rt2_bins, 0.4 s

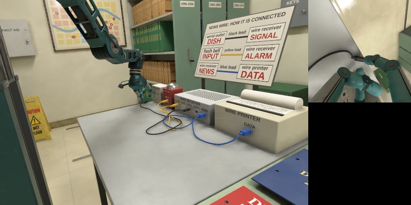R 459 328 32, 37 24 -90, 75 49 44, 29, tips 0 30 106, 16 9 153, -17 10 152. Base. Camera 40 -635 298, 43 86 -27, 88 -47 -8

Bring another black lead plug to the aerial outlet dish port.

0 129 128 113 128 127 130 204 128 128 128 128 128 128 128 128 128 128 128 128
